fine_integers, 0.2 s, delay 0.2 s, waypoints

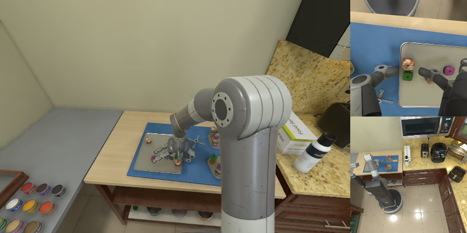R 509 123 61, 0 4 -100, 10 99 4, 46, tips 0 -36 158, 30 125 157, 0 33 160, -30 125 157. Base. Head -2 39. Camera 26 154 754, 78 -3 -63, -4 -100 0
50856,12290,6107,-1569,-31329,-583,4566,0,-3570,15798,3034,12482,15675,0,3326,16029,-3034,12478,15689,0,0,0,-361,6753

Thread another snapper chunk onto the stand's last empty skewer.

50850,12408,5479,-1544,-31375,-707,4549,0,-3511,15804,3034,12473,15673,0,3360,16018,-3034,12495,15672,67,-1,7,-361,6753
